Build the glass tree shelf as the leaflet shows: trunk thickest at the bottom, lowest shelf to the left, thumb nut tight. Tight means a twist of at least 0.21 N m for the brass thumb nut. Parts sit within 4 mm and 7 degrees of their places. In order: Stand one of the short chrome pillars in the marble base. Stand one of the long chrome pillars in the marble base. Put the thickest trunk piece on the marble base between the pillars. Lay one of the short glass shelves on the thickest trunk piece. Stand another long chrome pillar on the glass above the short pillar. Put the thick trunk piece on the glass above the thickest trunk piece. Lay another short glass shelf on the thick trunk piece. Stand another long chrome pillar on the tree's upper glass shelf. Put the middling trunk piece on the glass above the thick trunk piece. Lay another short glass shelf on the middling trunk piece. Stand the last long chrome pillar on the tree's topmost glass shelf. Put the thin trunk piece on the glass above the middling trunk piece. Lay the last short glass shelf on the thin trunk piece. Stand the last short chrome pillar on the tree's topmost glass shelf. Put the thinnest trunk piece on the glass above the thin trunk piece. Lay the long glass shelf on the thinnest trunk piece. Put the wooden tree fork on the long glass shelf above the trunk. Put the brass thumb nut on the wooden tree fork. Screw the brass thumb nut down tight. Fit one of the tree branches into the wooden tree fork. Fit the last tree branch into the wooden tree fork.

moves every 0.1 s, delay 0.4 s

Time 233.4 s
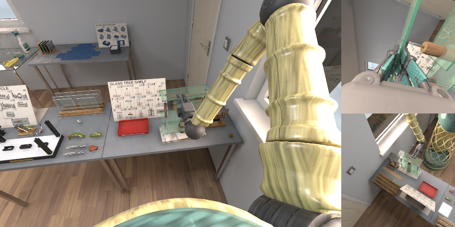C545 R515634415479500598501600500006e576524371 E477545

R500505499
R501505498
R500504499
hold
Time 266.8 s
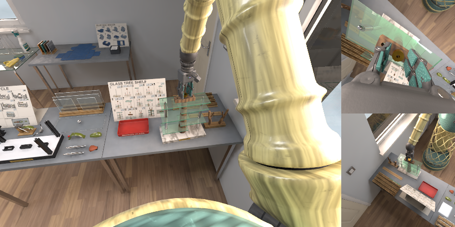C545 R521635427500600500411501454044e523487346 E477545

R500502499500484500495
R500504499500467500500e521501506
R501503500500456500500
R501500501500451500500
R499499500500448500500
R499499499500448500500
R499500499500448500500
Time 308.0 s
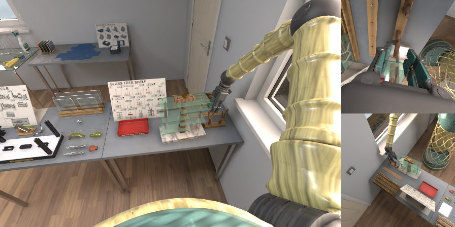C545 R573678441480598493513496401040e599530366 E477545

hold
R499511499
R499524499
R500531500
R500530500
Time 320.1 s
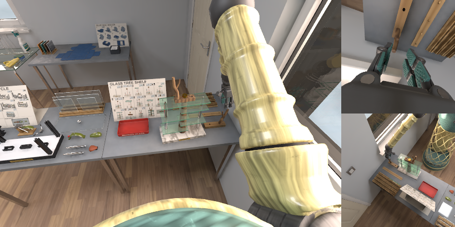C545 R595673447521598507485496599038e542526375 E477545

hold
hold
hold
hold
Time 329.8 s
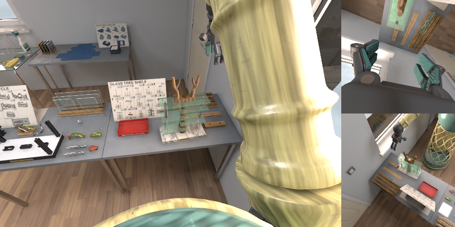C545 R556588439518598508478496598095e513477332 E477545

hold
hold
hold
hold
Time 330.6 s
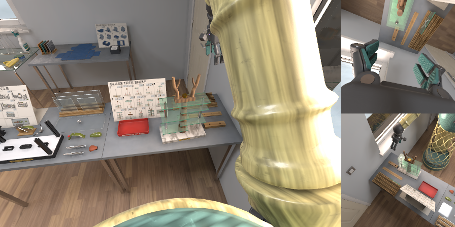C545 R556588439518598508478496598095e513477331 E477545

hold
hold
hold
hold
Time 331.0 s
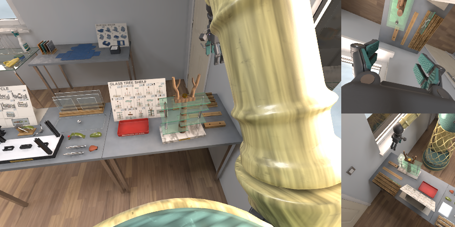C545 R556588439518598508478496598095e513477332 E477545

done
